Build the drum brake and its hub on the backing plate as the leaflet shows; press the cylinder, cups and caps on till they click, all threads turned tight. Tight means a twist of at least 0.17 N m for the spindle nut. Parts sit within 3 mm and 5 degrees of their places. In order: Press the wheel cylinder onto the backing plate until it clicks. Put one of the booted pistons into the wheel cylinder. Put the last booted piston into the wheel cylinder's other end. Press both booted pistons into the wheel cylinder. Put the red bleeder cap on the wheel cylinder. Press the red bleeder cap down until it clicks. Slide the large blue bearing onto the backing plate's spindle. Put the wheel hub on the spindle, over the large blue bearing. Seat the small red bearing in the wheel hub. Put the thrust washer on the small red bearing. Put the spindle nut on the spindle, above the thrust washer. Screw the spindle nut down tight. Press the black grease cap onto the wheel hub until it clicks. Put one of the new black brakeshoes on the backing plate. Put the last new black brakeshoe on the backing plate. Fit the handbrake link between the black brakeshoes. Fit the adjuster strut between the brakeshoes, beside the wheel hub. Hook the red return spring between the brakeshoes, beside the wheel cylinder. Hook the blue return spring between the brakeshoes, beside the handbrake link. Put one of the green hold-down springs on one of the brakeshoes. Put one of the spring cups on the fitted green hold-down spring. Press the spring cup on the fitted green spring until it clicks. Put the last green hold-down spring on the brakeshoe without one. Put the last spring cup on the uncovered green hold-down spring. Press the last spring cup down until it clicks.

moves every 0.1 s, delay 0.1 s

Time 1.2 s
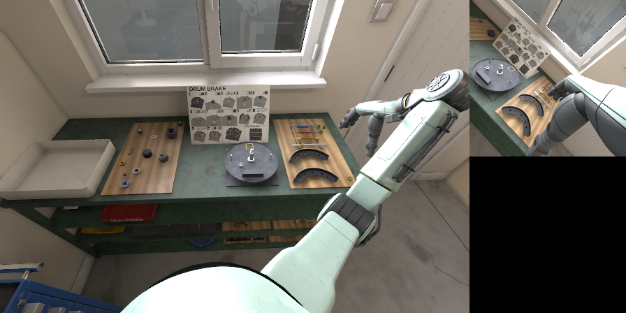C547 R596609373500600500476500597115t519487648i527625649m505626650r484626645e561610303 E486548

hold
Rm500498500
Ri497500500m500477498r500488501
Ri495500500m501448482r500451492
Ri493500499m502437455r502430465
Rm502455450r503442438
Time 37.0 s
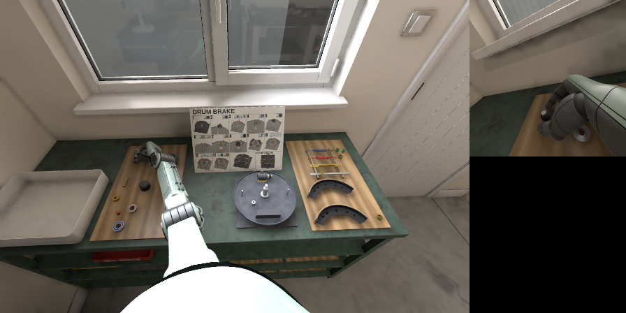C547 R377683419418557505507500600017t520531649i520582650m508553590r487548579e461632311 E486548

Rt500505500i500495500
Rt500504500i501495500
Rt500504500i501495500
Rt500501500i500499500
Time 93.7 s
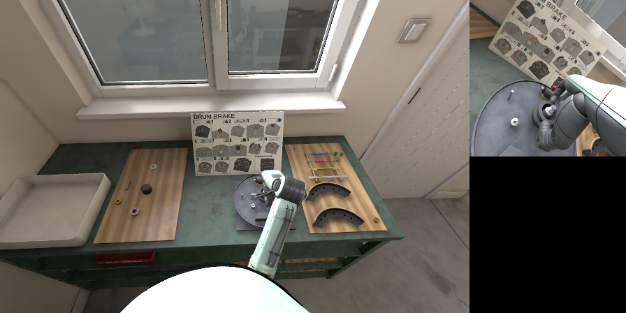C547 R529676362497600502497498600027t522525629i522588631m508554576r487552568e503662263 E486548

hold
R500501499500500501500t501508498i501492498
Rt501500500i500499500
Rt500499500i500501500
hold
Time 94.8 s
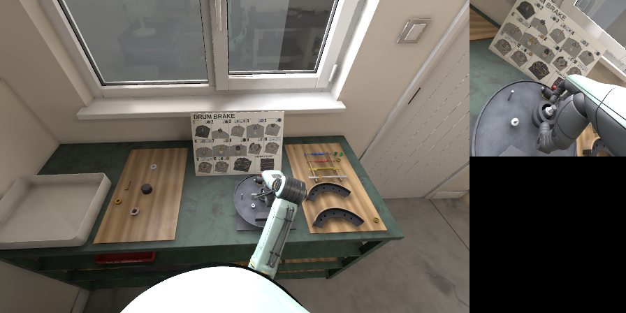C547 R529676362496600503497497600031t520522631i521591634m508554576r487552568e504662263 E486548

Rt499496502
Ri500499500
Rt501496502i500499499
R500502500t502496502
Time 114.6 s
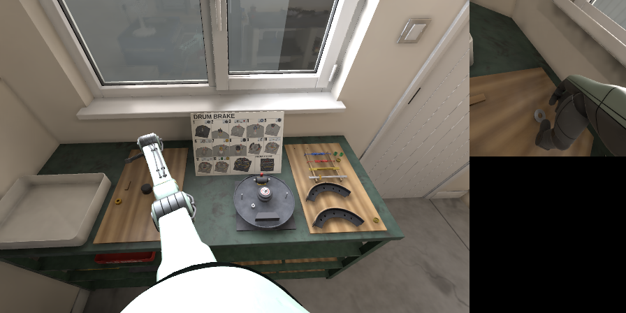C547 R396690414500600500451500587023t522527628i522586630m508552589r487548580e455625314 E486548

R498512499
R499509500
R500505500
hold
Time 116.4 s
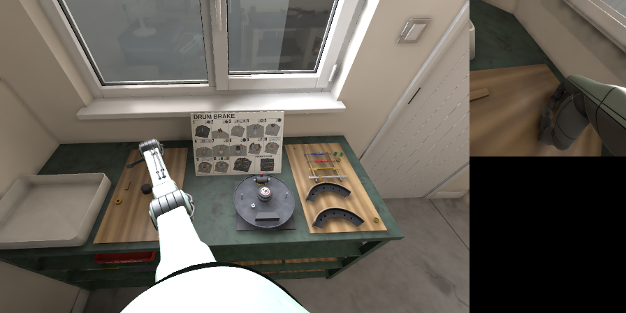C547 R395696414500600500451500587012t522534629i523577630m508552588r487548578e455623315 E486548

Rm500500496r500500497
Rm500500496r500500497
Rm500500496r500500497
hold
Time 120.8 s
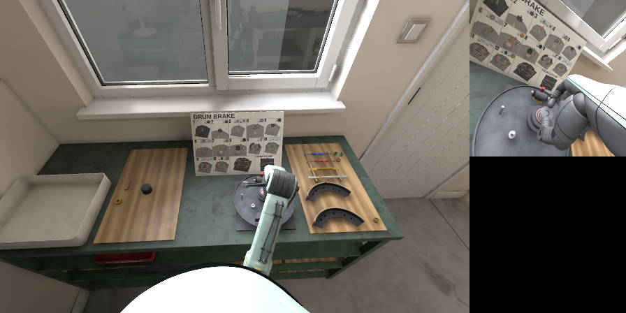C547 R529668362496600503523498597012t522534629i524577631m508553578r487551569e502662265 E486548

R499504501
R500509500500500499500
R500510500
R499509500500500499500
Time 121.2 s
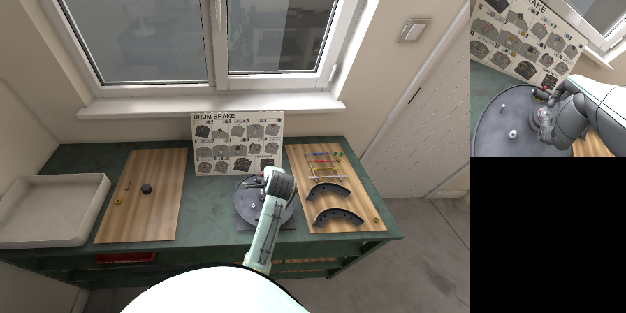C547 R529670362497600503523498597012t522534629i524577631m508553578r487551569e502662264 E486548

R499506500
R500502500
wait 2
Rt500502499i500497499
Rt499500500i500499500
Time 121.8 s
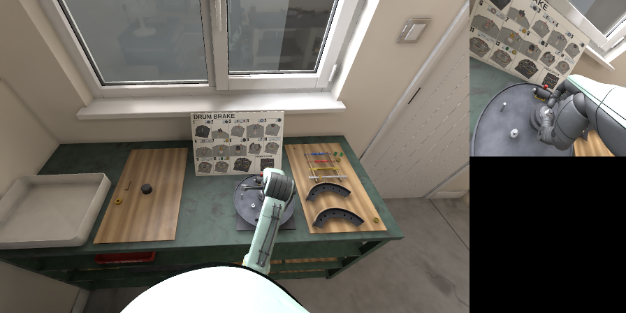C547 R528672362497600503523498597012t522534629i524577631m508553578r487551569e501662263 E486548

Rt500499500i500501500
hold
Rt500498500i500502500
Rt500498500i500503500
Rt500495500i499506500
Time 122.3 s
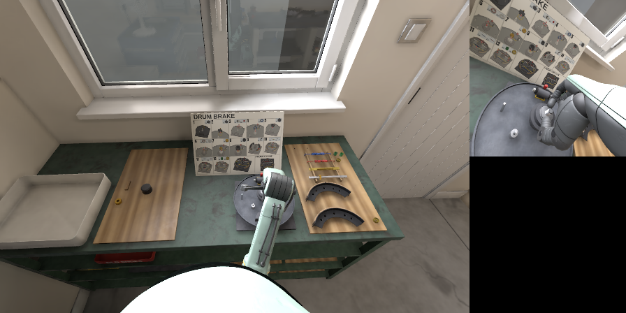C547 R528672362497600503523498597013t522533629i524577631m508553578r487551569e501662263 E486548

Ri499506500
Rt500498500i499503500m500500501r500500501
Rt500501500m500499506r500498505
Rm500500507r500499506
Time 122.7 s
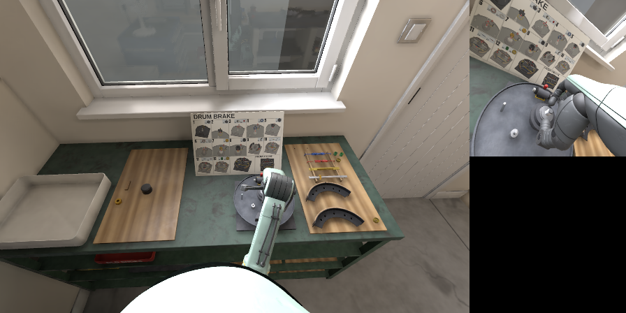C547 R528672362497600502523498597021t522528629i523583631m508553578r487551569e501662263 E486548

Rm500500507r500499506
Rm500500505r500499505
Ri500499499m500499504r500499504
hold
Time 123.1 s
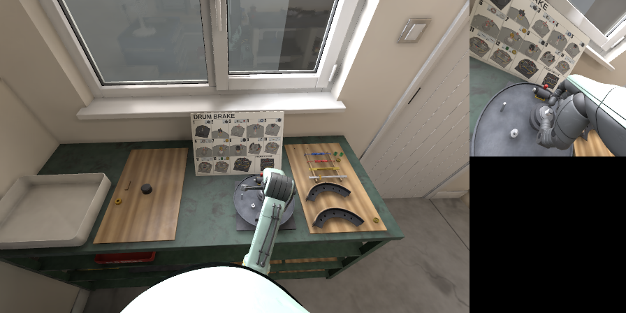C547 R528672362497600502523498597019t522529629i523583631m508553587r487549577e501662263 E486548

R500494500i500501500
R500485500i500501500r500500501
R498477500
R495473500
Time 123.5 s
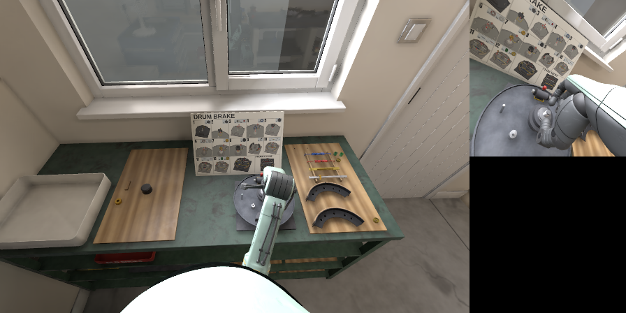C547 R528669362498600503523498597019t522530629i523583631m508552589r487549579e502662264 E486548

R482477500
R463488500499499500500
R447499501499498500500
R439507501500497500500
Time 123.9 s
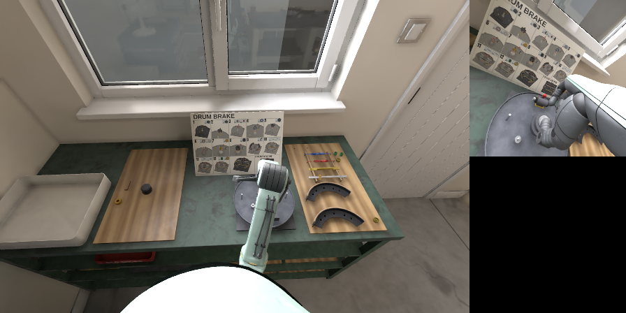C547 R520660362498600502523498597019t522530629i523584630m508552589r487549580e501661269 E486548

R437511500500497500500
R438512499500498500500
R438512500500498500500
R437513501500497501500
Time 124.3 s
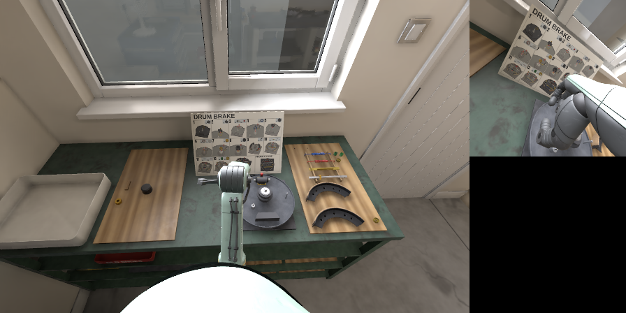C547 R493664362499600502519498598019t522530629i523584630m508552589r487549580e493662264 E486548

R436513501499497501500
R437512500500497500500
R437511500500497500500
R437512500
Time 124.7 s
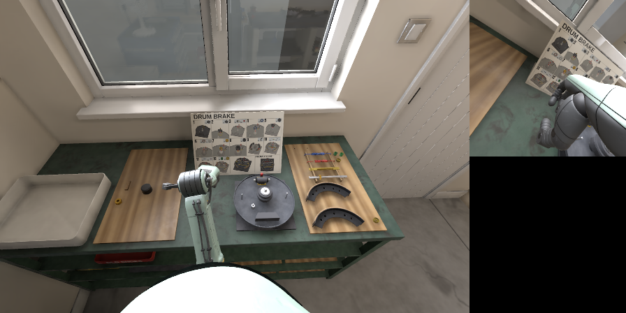C547 R465670362500600501515499599019t522530629i523584630m508552589r487549580e487662264 E486548

R437512501500498501500
R437512501500497501500
R438512500500497501500
R438512500500497501500
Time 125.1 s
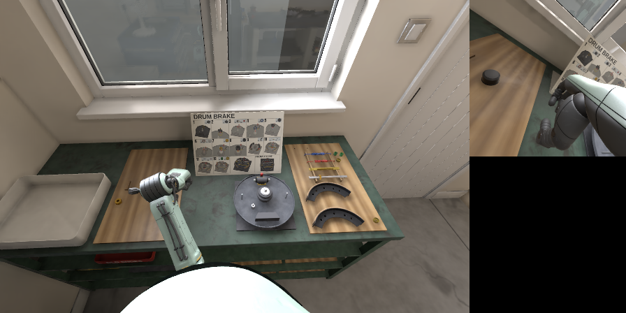C547 R437675363500600501512499599019t522530629i523584630m508552589r487549580e478660268 E486548

R437511501500497501500
R437511501500497500500
R437512501
R438512501500498501500
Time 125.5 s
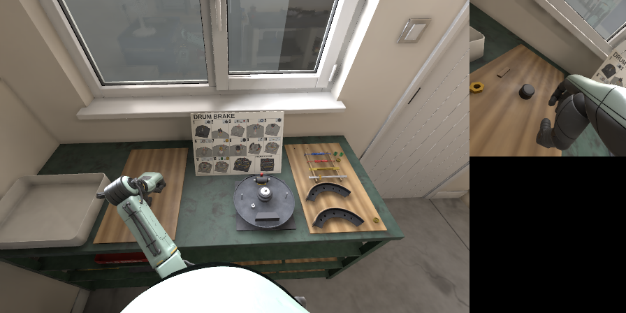C547 R409681363500600501508499600019t522530629i523584630m508552589r487549580e465656273 E486548

R440511501500497501500
R445510501
R454508501500498501500
R466506501
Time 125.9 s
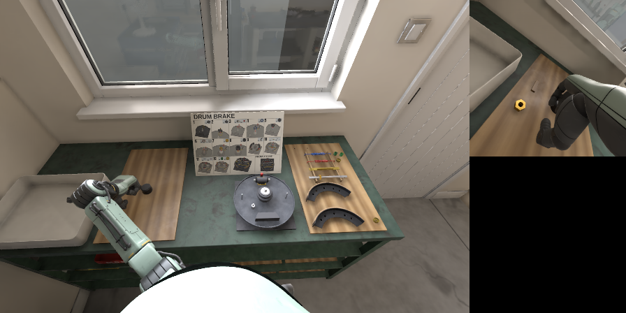C547 R383686363501600500505500600019t522530629i523584630m508552589r487549580e450648279 E486548

R480503501500499501500
R493501501
hold
hold
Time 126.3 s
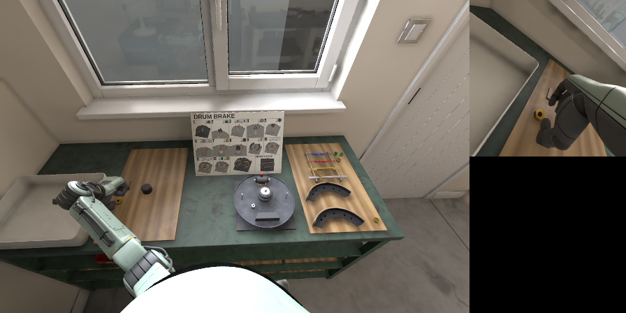C547 R373687363501600500504500600019t522530629i523584630m508552589r487549580e443643281 E486548

hold
hold
R498506501500502500500
R496513501500504500500
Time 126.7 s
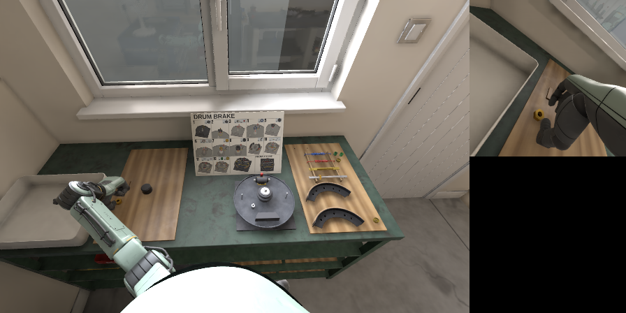C547 R373688363500600500504500600019t522530629i523584630m508552589r487549580e444643281 E486548

R495515501500504500500
R496514501
R498511500500501500500
R500509499
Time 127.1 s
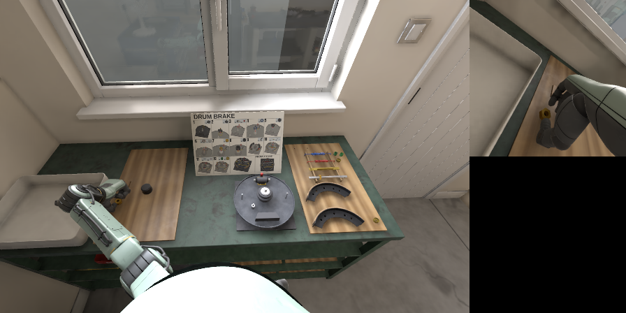C547 R371694364500600500508500600019t522530629i523584630m508552589r487549580e442642281 E486548

R500505500
hold
hold
Rt500502499i500499500
Rt500505500i500496501
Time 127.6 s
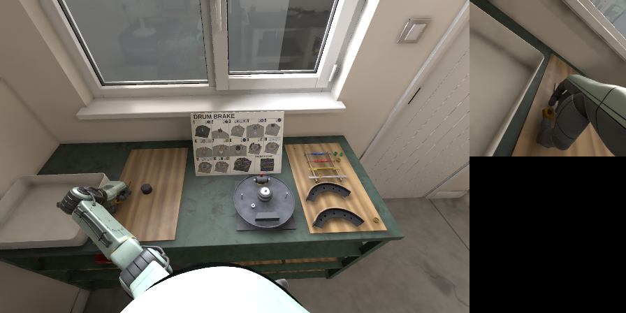C547 R371696364500600500509500600019t522530629i523583630m508552589r487549580e441641282 E486548

hold
Rt500503500i500495500
Ri500495500
Rt500501500i500495500
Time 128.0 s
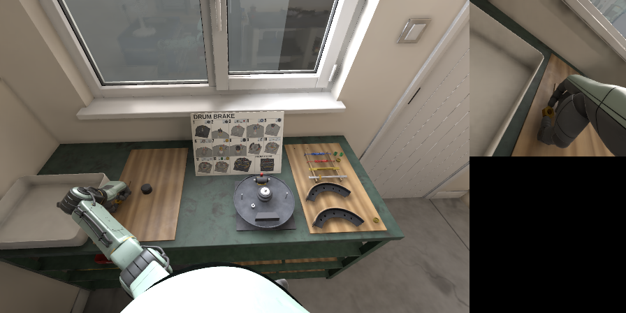C547 R371696364500600500509500600011t522534629i523578630m508552589r487549580e441641282 E486548

Rt500502500i500495500
Rt500499500i500499500
Rt501504498i501496498m500500499r500500498
Rt502510495i502491495m500500496r500500496
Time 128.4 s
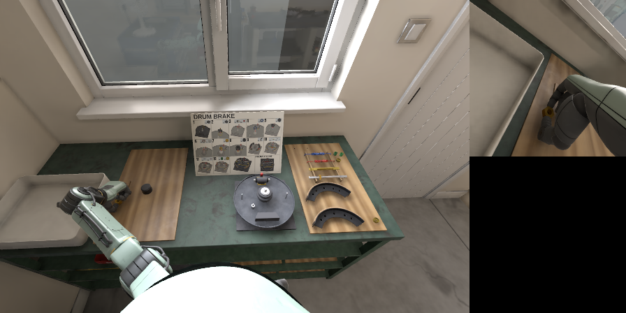C547 R371696364500600500509500600010t522534629i524575631m508552589r487549580e441641281 E486548

Rt502514494i503488494
Rt501512495i502488494m500500496r500500496
Rt501513495i502486494m500500496r500500497
Rm500500496r500500497
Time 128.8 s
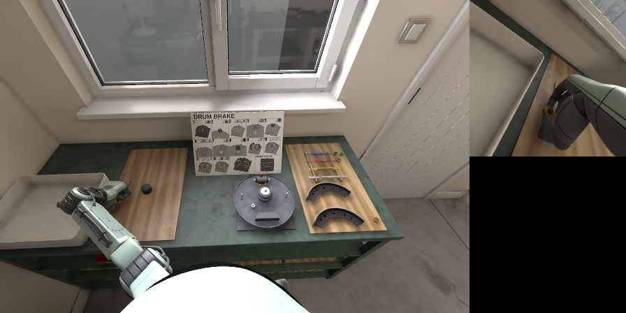C547 R371696363500600500509500600007t523537628i524575630m508552584r487549575e441641281 E486548

Rm500500496r500500497
R500499500m500500496r500501497
R501491500
R502482500m500501497r500501497
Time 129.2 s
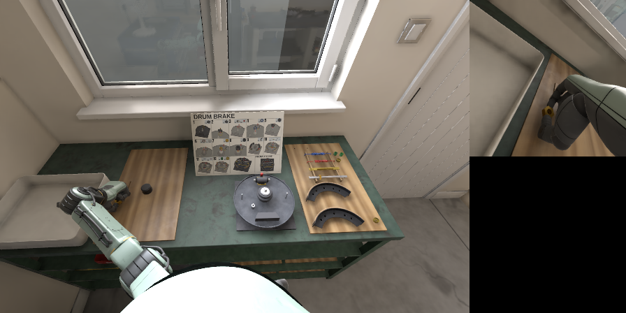C547 R371696363500600500509500600007t523536628i524574631m508552579r487549571e441641281 E486548

R511475503500502500500
R522473505500504500500
R537476509500506500500m500501499r499502499
R548481512500507500500
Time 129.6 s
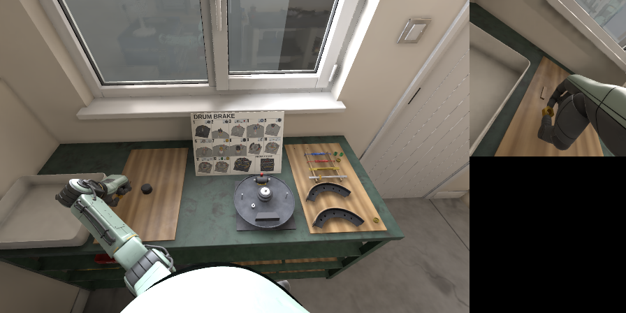C547 R378685365500600500513500599008t523537628i524574631m508553577r487550568e444643282 E486548

R550484512499508500500
R544486510499507499500
R534489508500506499500
R524493506500504499500
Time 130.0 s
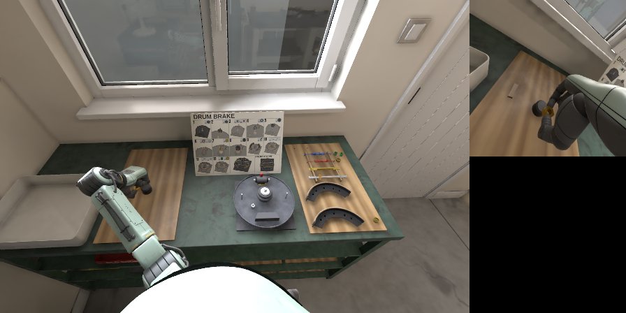C547 R398678369500600500523500597008t523537628i524574631m508554576r486552568e453648282 E486548

R512496503500502499500
R504499501
hold
hold
B499500500
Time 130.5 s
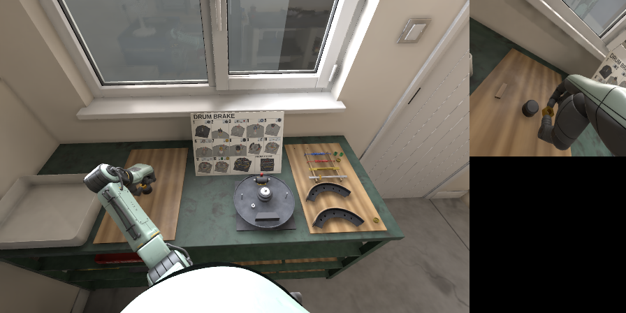C547 R402677371500600500526500597008t523537628i524574631m508554576r486552568e455649282 E486548

B492500500
B479500500
B465500500
B456500499
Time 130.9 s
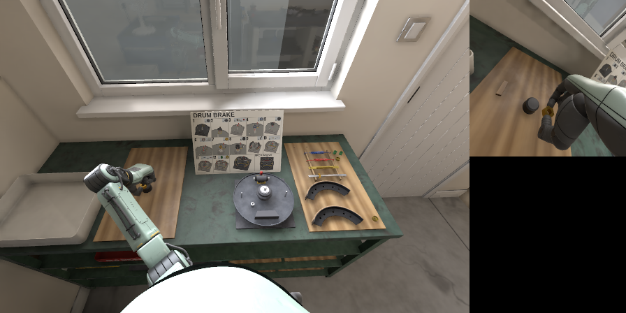C548 R403677370500600499526500597008t523537628i524574631m508554576r486552568e455648280 E486548

B453500499
B456500500
B463500500
B475500500
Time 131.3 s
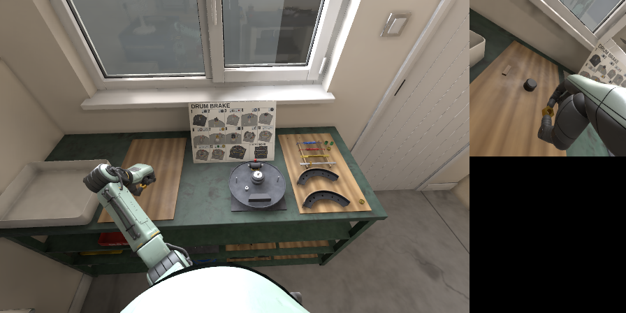C547 R402676371500600500526500597008t523537628i524574631m508554576r486552568e455649283 E486548

hold
hold
hold
hold
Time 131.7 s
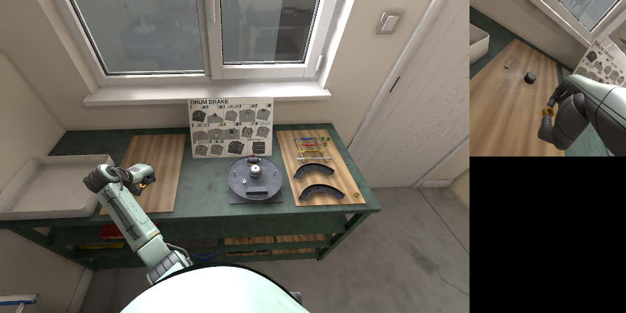C547 R402676371500600500526499597008t523537628i524574631m508554576r486552568e455649283 E486548

hold
hold
hold
hold
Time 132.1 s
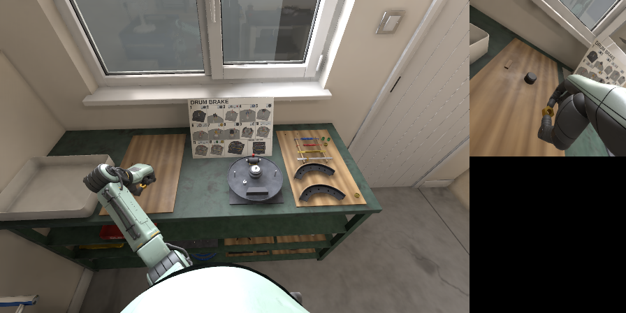C547 R402676371500600500526500597008t523537628i524574631m508554576r486552568e455649283 E486548

hold
hold
R512497501500496500500
R525495504500492500500
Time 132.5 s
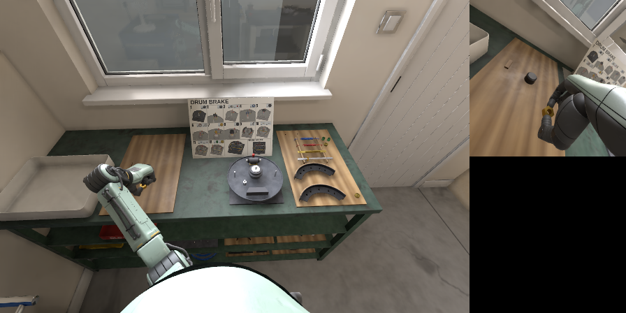C547 R402677371500600500526500597008t523537628i524574631m508554576r486552568e455649282 E486548

R538494508500488500500
R548492509501485500500
R555490510501483500500
R558489510500481500500
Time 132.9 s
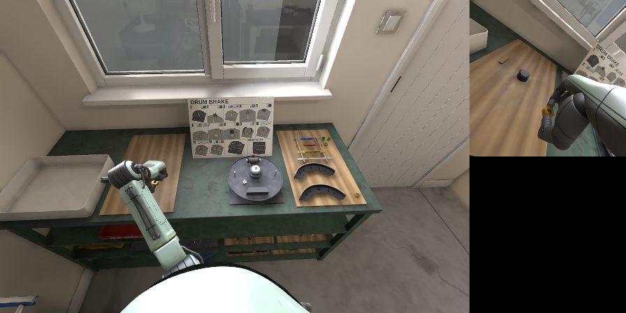C547 R418674373501600501509499600008t523537628i524574631m508554576r486552568e466653280 E486548

R559490511500481500500
R559490511500481500500
R559490511500481500500
R559489511501481500500
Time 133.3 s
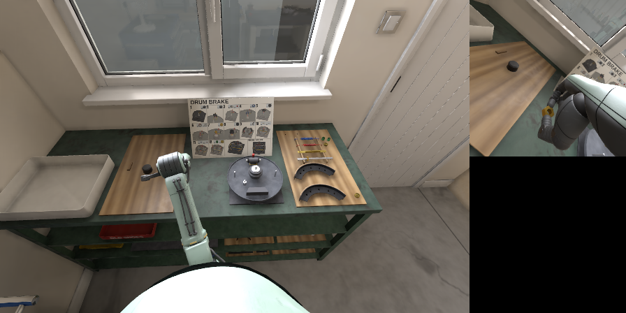C547 R443670378500600501480499598008t523537628i524574631m508554576r486552568e480657280 E486548

R560490510501481500500
R560490510500481500500
R559490511500481499500
R559490512500481499500
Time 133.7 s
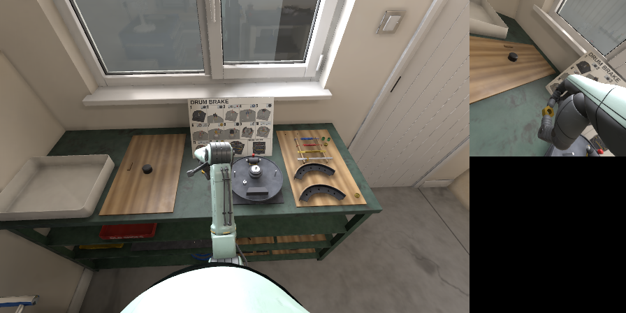C547 R470665382499600502452498588008t523537628i524574631m508554576r486552568e492655285 E486548

R559490511500481500500
R559489511500481500500
R559489511500480500500
R558491510500481500500
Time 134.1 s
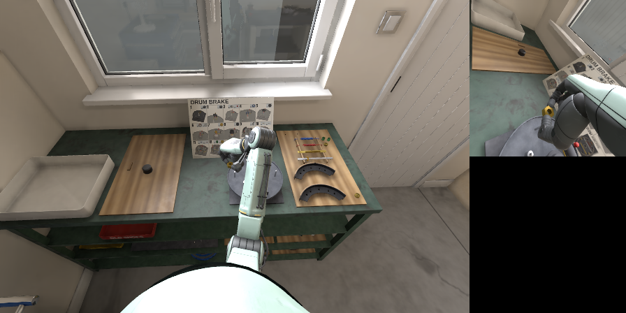C547 R496660387498600502429497570008t523537628i524574631m508554576r486552568e506648297 E486548

R551500509500484500500
R540510507500487500500
R523517504500492499500i502486492
R508519502
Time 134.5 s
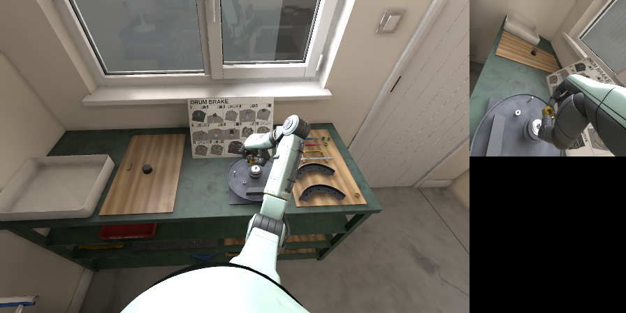C547 R518661391497600502413496550008t523537628i524574631m508554576r486552568e519638306 E486548

R501513501
hold
hold
hold
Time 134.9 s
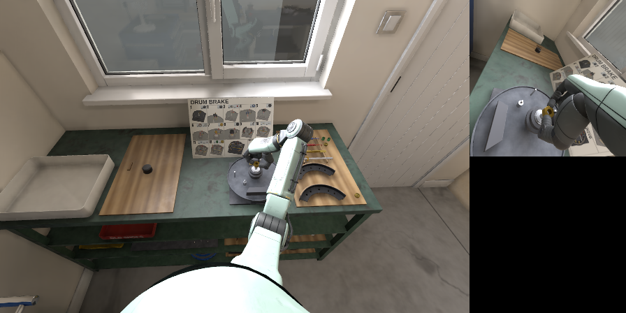C547 R521666392497600502412497547008t523536628i524574630m508554576r486552568e520638306 E486548

hold
R499502500
R499504500
R499505500
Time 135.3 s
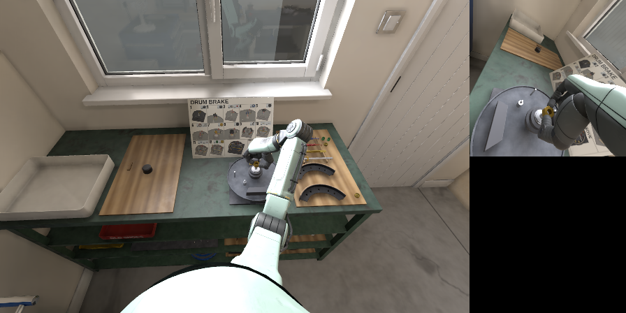C547 R520666392498600502412497548008t523536628i524574630m508554576r486552568e520638306 E486548

R499505500
hold
hold
hold
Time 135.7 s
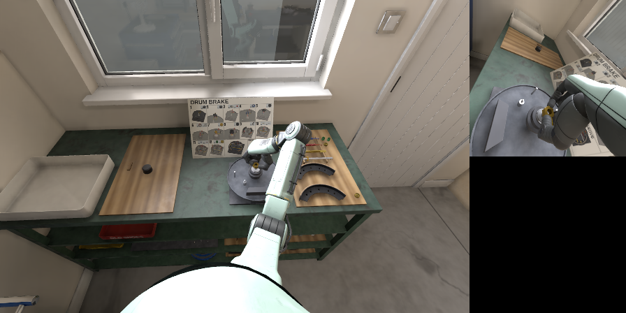C547 R520668392498600502412497548008t523536628i524574630m508554576r486552568e519639305 E486548

R500503500
R500506500499500500500
R500506500
R500504500500502500500
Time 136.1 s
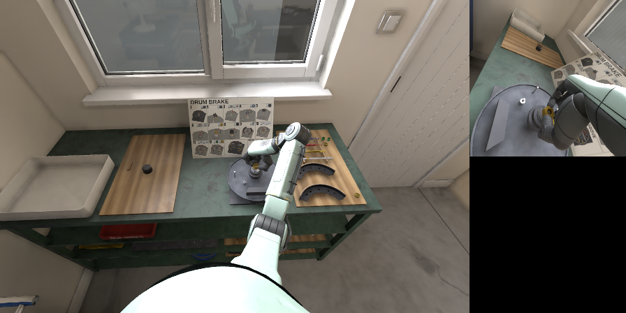C547 R520670392498600501412497548008t523536628i524574630m508554576r486552568e519639305 E486548

R500502500500512500500
R500501500500523500500
R501501499500533500500
R501502499500540500500
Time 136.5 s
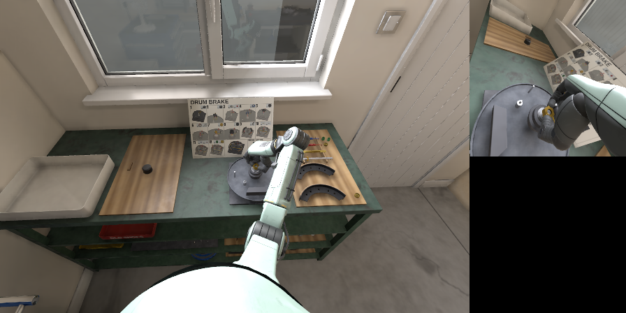C547 R520670392498600502426498567009t522536628i524574630m508554576r486552568e518643301 E486548

R501502499500542500500
R500501499500541500500
R500501498500540500500
R500502498501539500500
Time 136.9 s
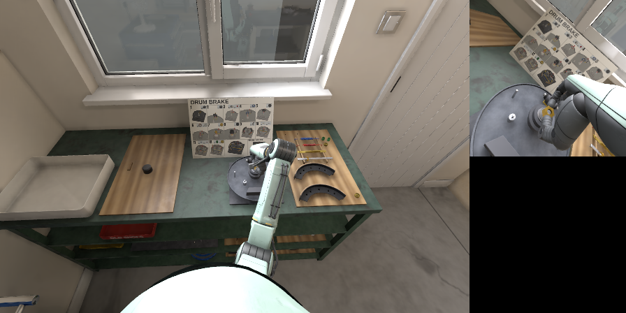C547 R521670391499600502479498598009t522536628i524574630m508554576r486552568e510652290 E486548

R500501498500536499500
R500501499500531499500
R500501499500520500500
R500501499500508500500
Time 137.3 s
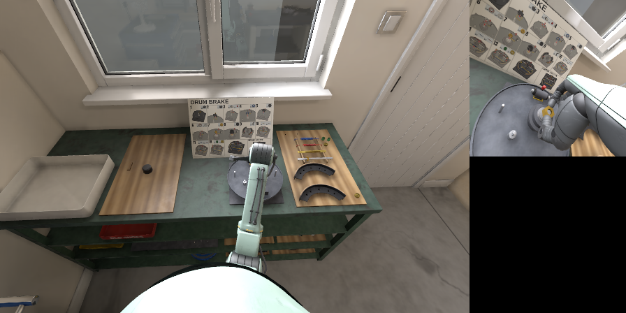C547 R521670391500600503528497596008t522536628i524574630m508554576r486552568e503655285 E486548

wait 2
Rt501509497i502490495
Rt500502499i500497499
Rt500499500i500501500
hold
Rt500498500i500501500
hold
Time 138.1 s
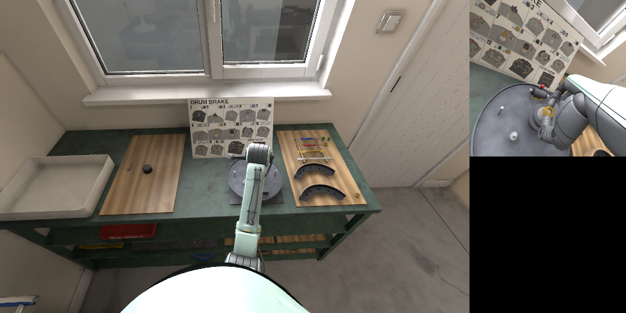C547 R521671391501600503531497595010t522535628i524576630m508554576r486552568e502655285 E486548

Rt500495501i499503500
Rt500493501i499509500m500499505r500498504
Rt500491501i499512500m500500507r501497507
Rt499490503i498511501m500500507r501497508
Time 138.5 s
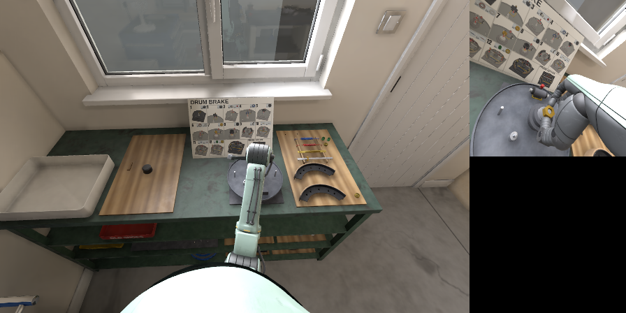C547 R521671391501600503531497595017t522530629i523580631m508554577r486551569e501655285 E486548

Rt496490509i498510507m500500507r500499506
Rt496490514i498506511m500499506r500500505
Rt499492513i498508513m500499505r500500503
Rt498496507
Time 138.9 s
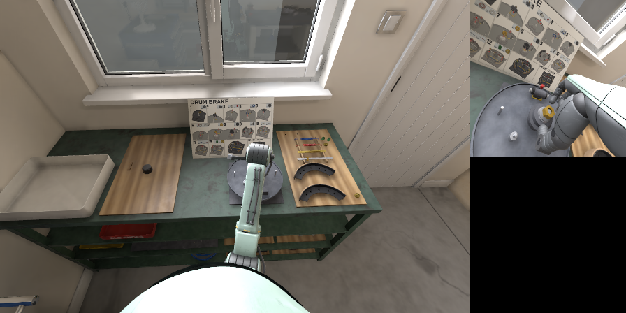C547 R521671391501600503531497595037t519517639i520594638m508553587r486549578e501655285 E486548

Rt499500502
Rt501500500
R499499498
R496494493499500500500
